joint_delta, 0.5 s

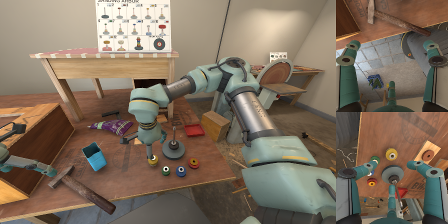R joints 115 29 -104 123 -113 98 -95, 425 -111 917, 18 -8 -98, 90 -39 20, 75, tips 0 -46 147, 39 23 146, -39 23 146. L joints 110 56 -85 118 -117 130 -71, 398 270 985, 0 0 -100, 0 -100 0, 142, tips 0 82 147, 71 -41 147, -71 -41 147. Torso joints 245. Base. Head -25 33. Camera 106 -36 1301, 76 -35 -55, -42 -91 0

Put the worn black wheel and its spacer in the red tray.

R568648463372616569178501t500501500i500501500m500501500 L500500500499500500499500 B500500500
